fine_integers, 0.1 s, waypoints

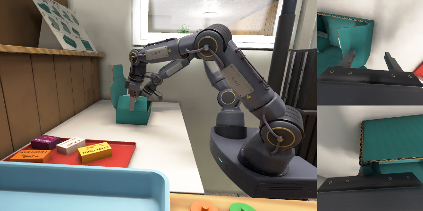R 570 -364 24, 54 -4 -84, 6 100 -1, 9. L 560 -105 118, 16 -26 -95, 4 97 -25, 80. Base. Camera 461 726 323, -3 -97 -25, -100 2 3
56986,-36364,2406,741,25688,-309,888,55975,-10526,11787,306,29506,-3875,7996,0,0,0

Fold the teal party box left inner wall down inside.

57018,-36372,1850,725,25424,-291,349,55966,-12930,9412,349,29484,-3926,8021,-3,-2,-3
